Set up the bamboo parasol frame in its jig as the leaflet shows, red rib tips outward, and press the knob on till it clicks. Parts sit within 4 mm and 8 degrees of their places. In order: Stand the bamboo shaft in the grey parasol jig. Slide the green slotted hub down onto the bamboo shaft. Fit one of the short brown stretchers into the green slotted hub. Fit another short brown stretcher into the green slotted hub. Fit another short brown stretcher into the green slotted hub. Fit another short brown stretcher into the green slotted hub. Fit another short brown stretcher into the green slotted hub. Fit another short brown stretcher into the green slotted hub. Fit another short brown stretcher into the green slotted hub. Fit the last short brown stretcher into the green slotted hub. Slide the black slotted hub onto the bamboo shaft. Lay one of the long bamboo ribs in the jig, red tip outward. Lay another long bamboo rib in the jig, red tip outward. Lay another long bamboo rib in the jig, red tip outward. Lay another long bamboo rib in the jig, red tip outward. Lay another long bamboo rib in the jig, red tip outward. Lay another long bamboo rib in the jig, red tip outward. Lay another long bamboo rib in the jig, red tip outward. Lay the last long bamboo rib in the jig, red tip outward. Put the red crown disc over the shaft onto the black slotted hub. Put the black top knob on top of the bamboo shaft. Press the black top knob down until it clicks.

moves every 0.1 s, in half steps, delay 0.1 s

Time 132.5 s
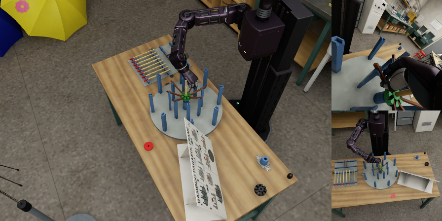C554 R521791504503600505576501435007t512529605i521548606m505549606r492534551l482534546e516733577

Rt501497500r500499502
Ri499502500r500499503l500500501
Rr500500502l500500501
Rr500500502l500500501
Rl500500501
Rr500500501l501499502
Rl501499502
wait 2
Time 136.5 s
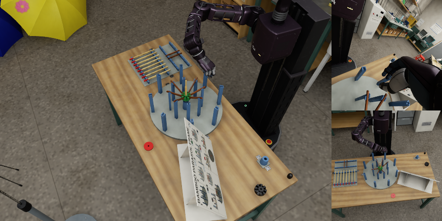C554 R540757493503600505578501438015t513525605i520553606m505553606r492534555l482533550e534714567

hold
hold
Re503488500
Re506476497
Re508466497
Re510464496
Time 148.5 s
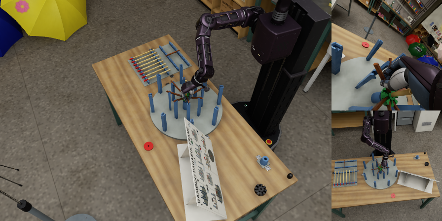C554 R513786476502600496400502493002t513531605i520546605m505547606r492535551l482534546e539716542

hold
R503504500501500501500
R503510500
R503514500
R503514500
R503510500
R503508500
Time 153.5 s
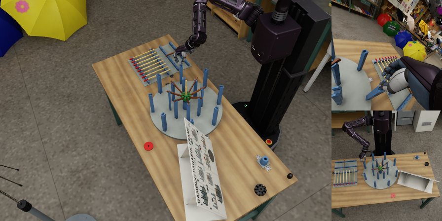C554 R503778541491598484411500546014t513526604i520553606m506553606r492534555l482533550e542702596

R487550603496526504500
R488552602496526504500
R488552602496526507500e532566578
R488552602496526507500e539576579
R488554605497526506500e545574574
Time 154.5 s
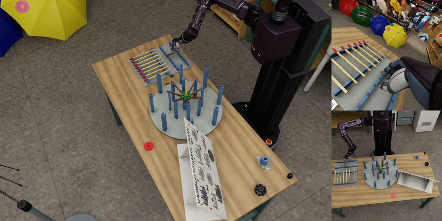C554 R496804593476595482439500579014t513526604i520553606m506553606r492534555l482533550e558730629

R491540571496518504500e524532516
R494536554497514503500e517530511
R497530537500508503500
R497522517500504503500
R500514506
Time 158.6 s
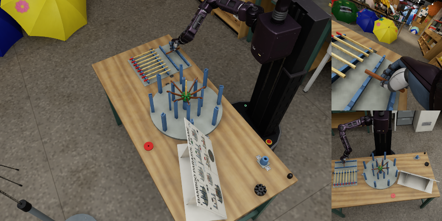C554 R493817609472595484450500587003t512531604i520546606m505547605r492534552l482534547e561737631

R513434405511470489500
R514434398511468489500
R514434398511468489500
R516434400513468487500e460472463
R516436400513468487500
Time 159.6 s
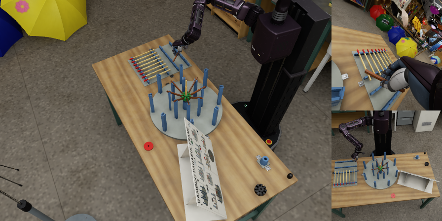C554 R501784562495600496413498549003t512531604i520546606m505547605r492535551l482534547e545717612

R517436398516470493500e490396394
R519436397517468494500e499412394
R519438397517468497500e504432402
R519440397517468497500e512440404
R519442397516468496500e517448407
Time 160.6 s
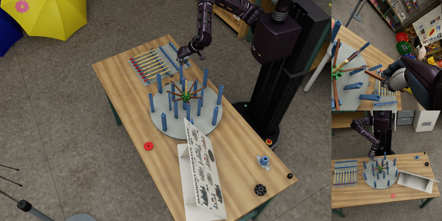C554 R509756512499597523400499497003t512531604i520546606m505547605r492535551l482534547e545687565

R504592479501504501500
R503604497499508501500
R501594501499508501500
R501576499499506501500
R501560499500506500500e492534477
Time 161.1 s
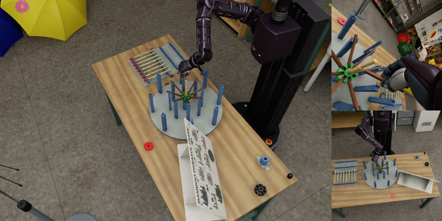C554 R509775506499597526400499497003t512531604i520546606m505547605r492535551l482534547e541698554

R501538499500504500500e496520484
R503522500
R503510500
hold
hold
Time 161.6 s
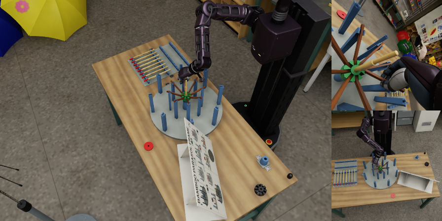C554 R509785506500597526400499500003t512531604i520546606m505547605r492535551l482534547e539704551

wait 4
R503500500
hold
hold
R503500500503496500500
R504502499504490501500
R504504499504490501500
R503506500503494500500
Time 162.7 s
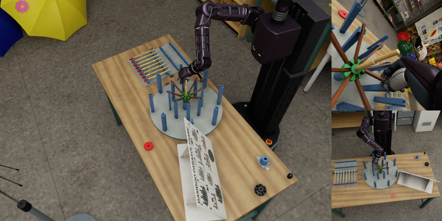C554 R509785506499596527400499497003t512531604i520546606m505547605r492535551l482534547e539704551

hold
R503502500500498500500
hold
hold
R501498499
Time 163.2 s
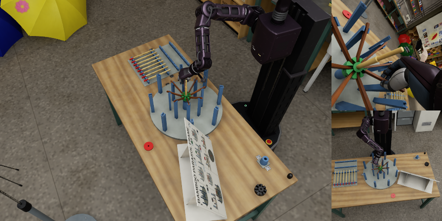C554 R509786507498596528400499494003t512531604i520546606m505547605r492535551l482534547e539705551

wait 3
R501504499
R501510499501500499500
R501514499
R504514499
R504510499
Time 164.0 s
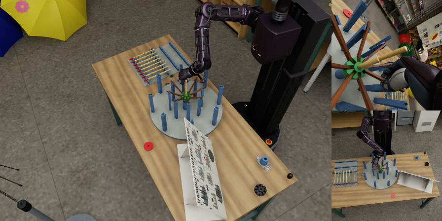C554 R509788506498596529400500494003t512531604i520546606m505547605r492535551l482534547e539706551

R504508499
hold
hold
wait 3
R501502499
R501506499
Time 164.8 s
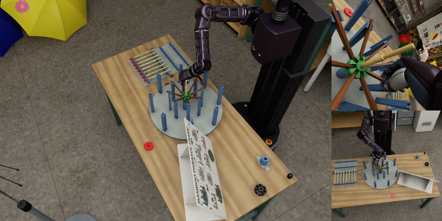C554 R509790506498596529400500494003t512531604i520546606m505547605r492535551l482534547e539707550

hold
R504504499t500503499
Rt500501500i500499500m500499500
Rt500499500i500501500m500501500
R501500499t500497500i500503500m500503500
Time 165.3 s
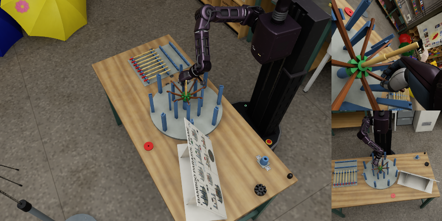C554 R510791506498596529400500494003t512530604i520546606m505547606r492535551l482534547e538708550

Rt500495500i500505500m500505500
Ri500506500m500506500r500500502l500500501
Rt501498500m500504500l500499502
Rl501499502
Rr500500502l501499502
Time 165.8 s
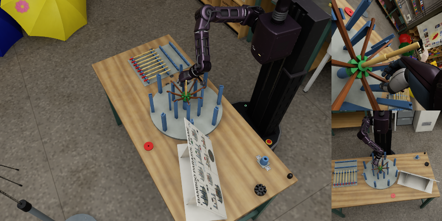C554 R509791506498596529400500494014t512525605i520552606m505553606r492534553l482534548e538708550

Rl500500501
Rl500500501
Rr500499501
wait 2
R503474500
R503446500
R503414500e517442517
R501398499
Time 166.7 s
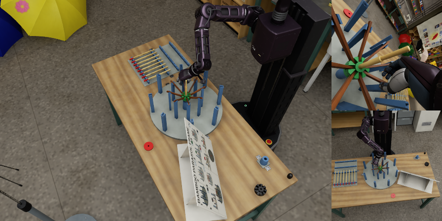C554 R509787506498596529400500494015t513525604i520553606m505553606r492533555l482533550e539705551

R501394499
R503404500
R503418500e521456516
R501434499e524458504
R503456497e523466497
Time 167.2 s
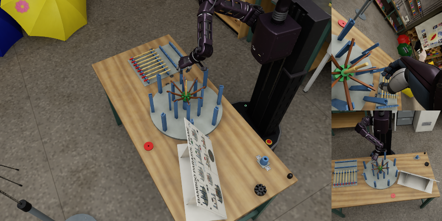C554 R509763506498596528400500494015t513526604i520553606m505553606r492533555l482533550e544692557

R503472497e517476494
R501486499
hold
hold
hold
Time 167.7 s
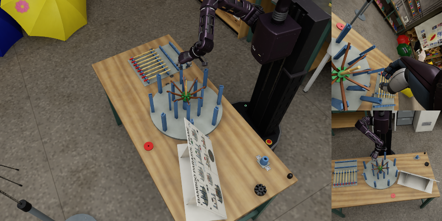C554 R509756506498596529400500494015t513526604i520553606m505553606r492533555l482533550e548686556

hold
B500502502
B498510508
B496521517
R507498493501500501500 B493532526
B491542534
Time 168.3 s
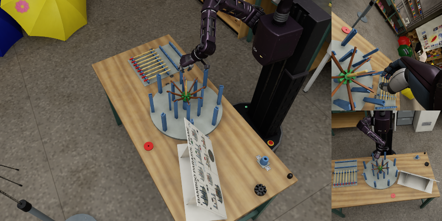C554 R513757498498596528400500491015t513526604i520553606m505553606r492533555l482533550e549686550

B488551541
B486558547
B485562551
B484566554
B484568556
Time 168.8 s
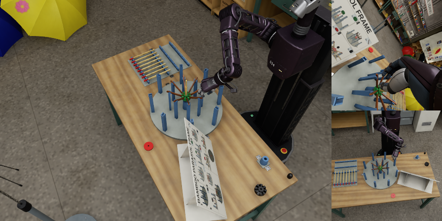C554 R538756453493596528403500475015t513526604i520553606m505553606r492533555l482533550e563686514

B484568555
B484566554
B485561550
B487555546
B489547538
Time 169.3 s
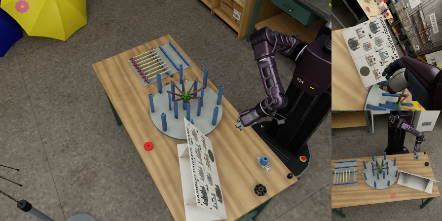C554 R576756407487596526410500457015t513526604i520553606m505553606r492533555l482533550e589686471

B491539531
B494528522
B497516514
hold
hold
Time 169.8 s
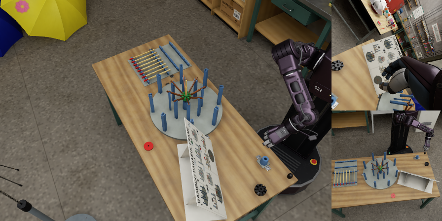C554 R596756388485596525414500449015t513526604i520553606m505553606r492533555l482533550e606686451

hold
hold
hold
hold
hold
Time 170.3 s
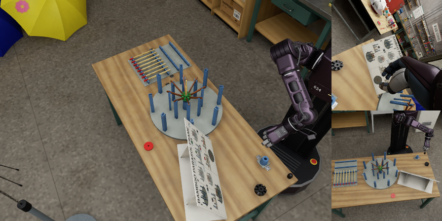C554 R595756389485596525414500449015t513526604i520553606m505553606r492533555l482533550e606686451

hold
R503518492499496499500t500492500i500508500m500508500
R504540479496492496500t500480500i500520500m500520500
R504564467493488493500t500472500i500528500m500528500
R503580460489484491500
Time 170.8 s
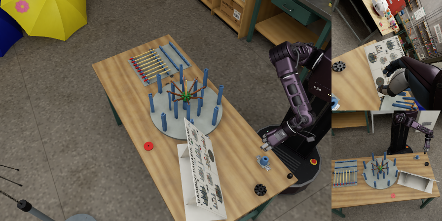C554 R595762386486596523416501446041t513513605i520567606m505567606r492533555l482533550e605689449

R504590456487482490500i500511499m500511499e468578479
R506596452487480490500e458602483
R506596452487480490500e459616487
R504598453487482490500e469620489
R504598453487482490500e482612490
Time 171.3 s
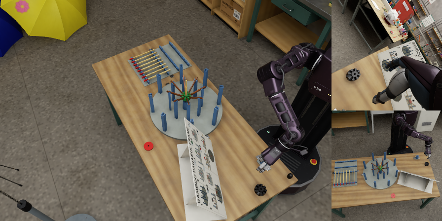C554 R596784374492599512425502434074t513496604i520583605m505583605r492533555l482533550e598709444

R503594455486482491500e496592487
R503586458486482491500
R504574465487486493500
R504560473492490494500
R503548480494492497500
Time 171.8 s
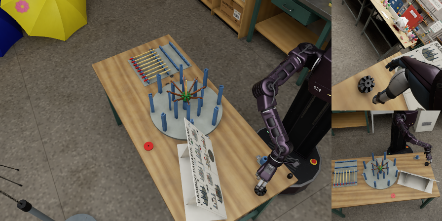C554 R597806364499600502435501424074t513496604i520583605m505583605r492533555l482533550e597731441

R501532490e504536501
R501520496497498500500e500530506
R501508499e499520504
hold
hold
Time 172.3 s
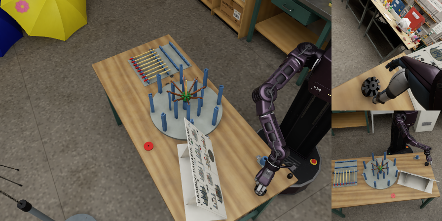C554 R597812362500600500437500422074t513496604i520583605m505583605r492533555l482533550e598740441

hold
hold
R504518501t500503500i500499500m500499500
R508536503t500509501i500496501m500496500r500500499l500500499
R511550503t500503500i500499500m500498500r499500500l500500501
R508550500t500509501i500495501m500495500r500501499l500500499
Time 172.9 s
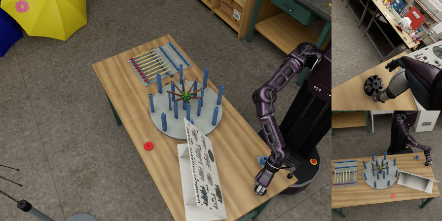C554 R597817362500600500437500422067t513501605i520581606m505581605r492533555l482533549e598742440

R506546500t500500499i500501500m500499500r500500501l500500501
R504538501500502500500t500507500i500497500m500495500r500500499l500500499
R501526501t500495499i500499499m500501500r500500501l500500501
R503516500500500500500i500499499m500501500
hold
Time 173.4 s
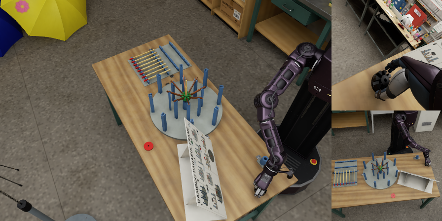C554 R598827362500600500436500423061t513504605i520578606m505578605r492534555l482533550e602750439

Rt500498500
hold
Rt500506500i500494500m500495500
Rt500505500
Rt500505500i500494500m500495500
Rt500505500i500494500m500495500
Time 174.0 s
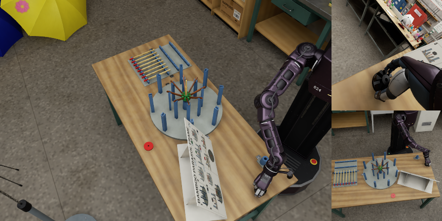C554 R598827362500600500437500423057t513504604i520573605m505575605r492534556l482533550e602751439

Rt500505500i500494500m500495500
Rt500505500i500495500m500495500
Rt500499500i500501500m500495500
Rt500505500i500498500m500498500r500500499l500500499
Rt501513499i499495500m500497499r500500498l500500498
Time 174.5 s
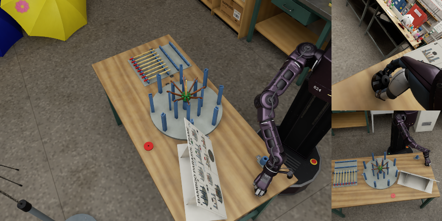C554 R598827362500600500437500423050t513506604i520569605m505569605r492534556l482533550e602751439

Rt501521498i499491499m500494498r500500497l501500498
Ri499491499m500492498l501500498
Rt501519497i499488498m500490498r500500498l501501498
Ri499489499r500500498
Rr500500498l500500498
Rr500500498l500500498
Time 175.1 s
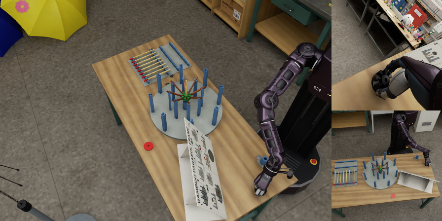C554 R598827362500600500437500423046t513509604i520568605m505569605r492534552l483534547e602751439

R501496501
R501474501r500500498l500500498e492476500
R499450504
R486430523500504500500
R472424545500508500500r500501498l500501499
R456424566500512500500e440440562
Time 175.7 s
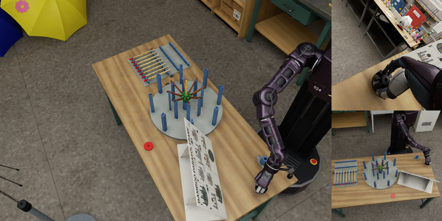C554 R597819364500600500436500423046t513509604i520568605m505569605r492534549l482534544e598744441

R448430580500514500500e442438572
R443432588501516499500
R445434589501516499500r499501499
R443434588501516499500
R443434588501514501500e467454589
